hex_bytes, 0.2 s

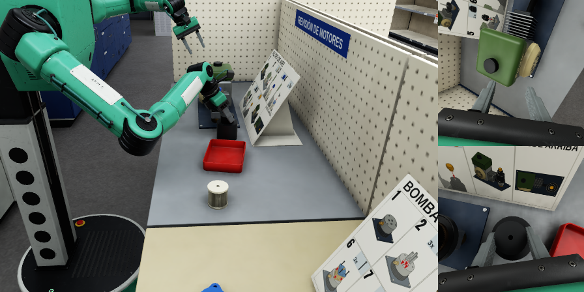R 34 524 1223, 47 85 23, 44 0 -90, 50. L -97 347 1572, 42 90 12, -89 43 -14, 52. Base. Camera 614, 0 47 88, 100 -1 0

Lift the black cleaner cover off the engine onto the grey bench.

80080080080280880357B800800800800800800868800800800
